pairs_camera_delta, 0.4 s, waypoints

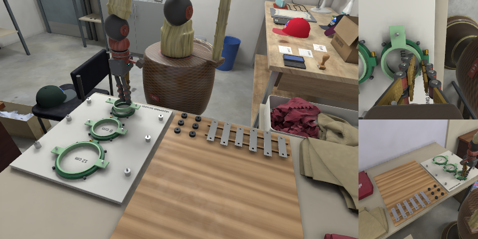R -222 -95 872, -4 77 64, 29 -60 74, 12. Base. Camera 559, 4 -77 -64

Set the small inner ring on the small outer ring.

position x=+0 y=+3 z=+1 rotation rx=+0.0 ry=+0.4 rz=+0.3 grip=-12 | base forward=+0 left=+0 turn_left=+0.0
